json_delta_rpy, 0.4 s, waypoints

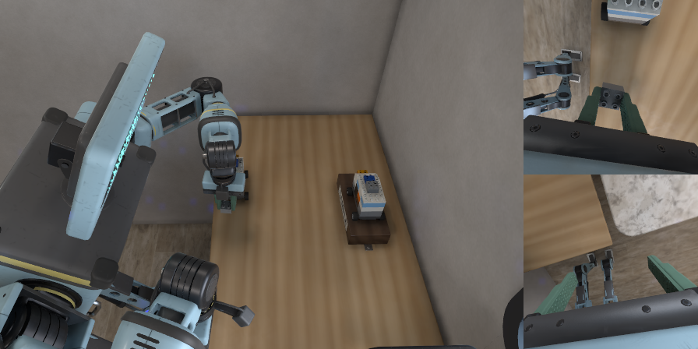R 377 -211 294, 0 0 -100, 0 -100 0, 110. L 357 223 127, 0 0 -100, 100 -3 0, 30. Base. Camera 502 -498 1066, -4 67 -74, 100 6 0

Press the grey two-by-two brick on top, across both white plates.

{"right": {"position": {"x": -0.1, "y": 0.1, "z": 1.1}}, "left": {"position": {"x": 2.1, "y": 112.6, "z": 19.3}, "rotation": {"roll": 0.4, "pitch": 0.0, "yaw": 0.3}, "grip": 0.00}, "base": {"forward": -0.3, "left": 0.3, "turn_left": 0.0}}
